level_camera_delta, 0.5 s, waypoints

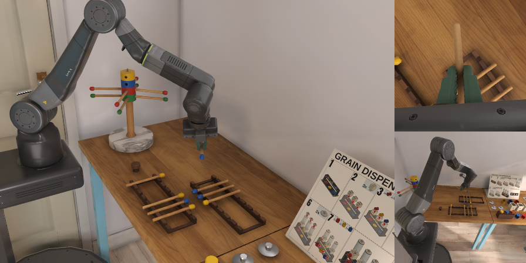R 31 638 1190, 8 91 40, 100 -9 0, 8. Camera 800, 1 44 90, 100 -2 0

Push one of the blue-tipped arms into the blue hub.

R430450600499431504492
